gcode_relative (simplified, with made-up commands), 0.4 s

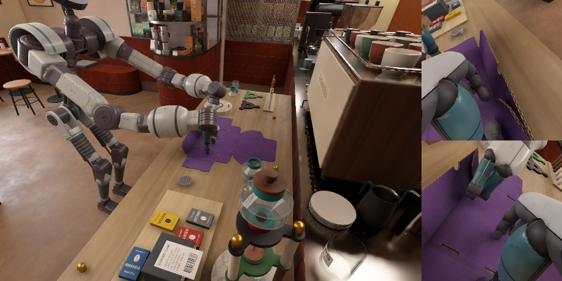R 884 -104 22, 1 0 -100, 1 100 0, 46, tips 22 13 153, 21 104 154, 8 54 91. L 799 25 17, -13 -1 -99, -3 100 0, 21, tips 25 -29 133, 25 -88 135, 8 -54 93. Base. Camera 1145 -990 693, -23 79 -57, 96 29 1

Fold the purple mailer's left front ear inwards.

T1 G91 G1 X0.0 Y0.0 Z0.0 A0.0 B0.0 C0.0 S47.2
T2 G91 G1 X7.1 Y24.1 Z57.0 A0.2 B-2.2 C0.0 S21.8
T2 M100 (thumb) -0.2 1.0 -0.2
